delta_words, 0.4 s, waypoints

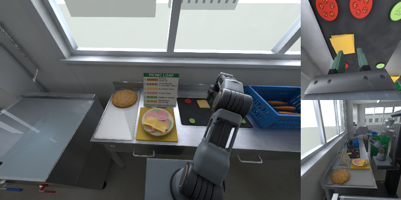R 465 553 543, 0 100 2, 6 2 -100, 34. Base. Camera 648, 0 72 70, 100 0 0

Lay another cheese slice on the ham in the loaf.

R left 15 down 74 away 3 ccw 1 B500500500
